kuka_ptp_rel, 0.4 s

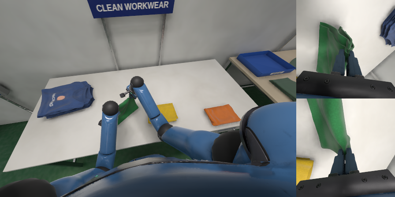R joints -22 24 99 5 -100 78, 583 10 960, 31 22 -92, 75 54 38, 8. L joints -19 2 127 -20 -107 -43, 478 154 959, 43 20 -88, 69 56 46, 11. Torso joints 681. Base. Head -12 55. Camera 101 -15 1596, 56 -12 -82, -21 -98 0

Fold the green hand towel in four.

R: PTP_REL {A1 -0.58, A2 -2.29, A3 4.03, A4 -6.56, A5 2.76, A6 13.13}
R: GRIP(5.3)
L: PTP_REL {A1 4.40, A2 4.86, A3 -5.07, A4 4.78, A5 4.94, A6 -17.51}
L: GRIP(6.1)
